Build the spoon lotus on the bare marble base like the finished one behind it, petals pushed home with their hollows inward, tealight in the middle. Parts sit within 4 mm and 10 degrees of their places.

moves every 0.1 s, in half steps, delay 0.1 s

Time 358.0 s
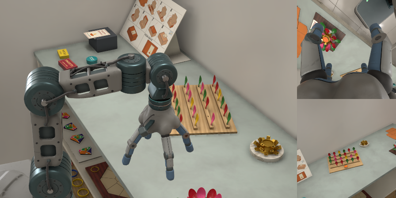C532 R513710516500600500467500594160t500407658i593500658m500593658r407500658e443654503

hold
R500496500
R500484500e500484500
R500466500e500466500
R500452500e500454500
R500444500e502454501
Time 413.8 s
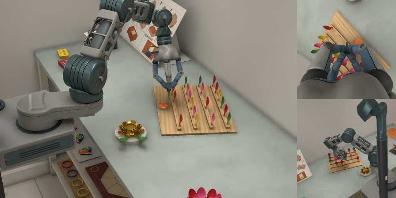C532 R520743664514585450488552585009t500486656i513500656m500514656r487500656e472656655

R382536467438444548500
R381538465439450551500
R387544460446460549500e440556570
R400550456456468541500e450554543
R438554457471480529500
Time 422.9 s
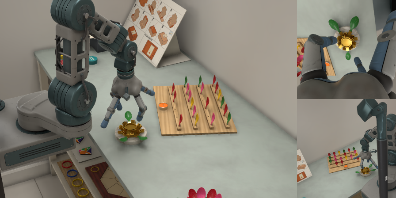C532 R488745619506600507426500567078t500452657i624500638m500549657r376500638e453630575

R500550500e525514528
R499546498
R500540500
R500530500
R500522500t500502500m500498500
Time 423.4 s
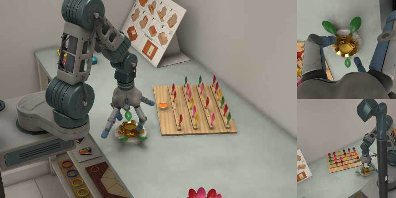C532 R488757619506600506426500567080t500450657i624500638m500549657r376500638e459633583

R500512500t500504500m500496500
R500506500t500504500
Rt500504500m500496500
Rt500504500m500496500
Rt500504500m500496500
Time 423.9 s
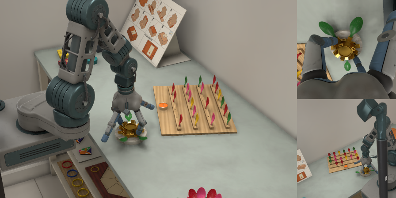C532 R488759619506600506426500567071t500455657i624500638m500545657r376500638e460634584

Rt500504500m500496500
Rt500504500m500496500
Rt500504500m500499500
Rt500501500m500498500
Rt500507498i498500502m500488497r502500502
Rt500513496i494500505m500478493r505500505
Rt500515495i493500506m500474491r507500506
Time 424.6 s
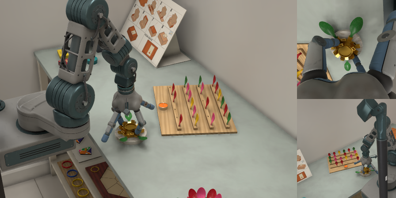C532 R488759619506600506426500567061t500460657i623500639m500541657r377500639e460634584

R500498500500494500500i493500506m500476491r507500506
R501498498500486500500t500516495i493500505m500475491r507500506
R503498497500472500500i493500505r507500505
R505498497500458500500i493500505r506500504
R504498499500442500500i493500505r505500503
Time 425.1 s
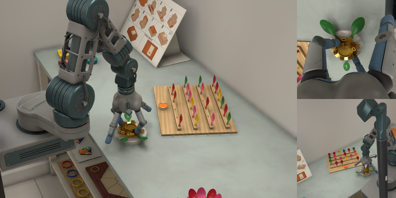C532 R488759618505600507417500556058t500462656i613500647m500539657r387500648e461634584

R504498499500432500500i493500505r506500504
R504498499500426500500i494500504r507500504
R507498498500424500500i497500502r507500504e502512486
R506498500499430502500i500500499
R504498501502440501500i501500499r504500502
